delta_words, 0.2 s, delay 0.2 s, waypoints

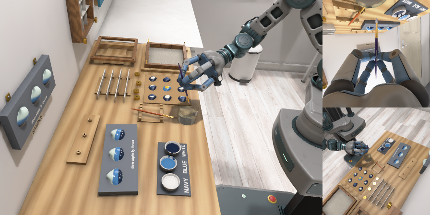R 120 491 727, -79 30 -54, 13 -77 -62, 11, tips 0 -15 157, 15 0 157, 0 16 156, -16 0 156. Base. Camera 670, 5 64 76, 100 -8 0

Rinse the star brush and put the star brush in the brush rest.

R right 5 down 1 away 2 ccw 1 close 11t500503498i493498497m499496498r506498497 B500500500
